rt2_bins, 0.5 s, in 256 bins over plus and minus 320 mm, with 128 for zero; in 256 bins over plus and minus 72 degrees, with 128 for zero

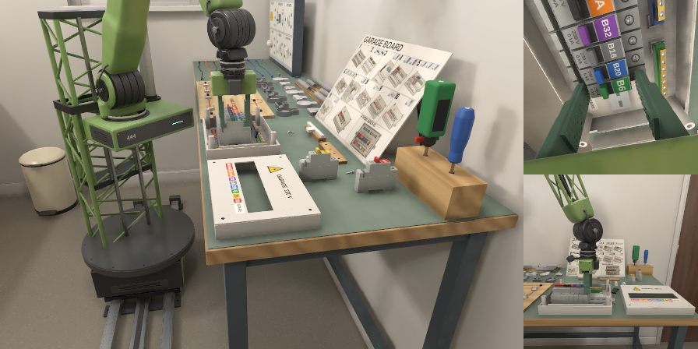R 644 -22 62, 0 0 -100, 66 76 0, 55. Base. Camera 1290 -700 377, -57 69 -45, 78 63 0

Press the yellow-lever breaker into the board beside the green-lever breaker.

0 145 126 140 128 128 128 120 128 128 128
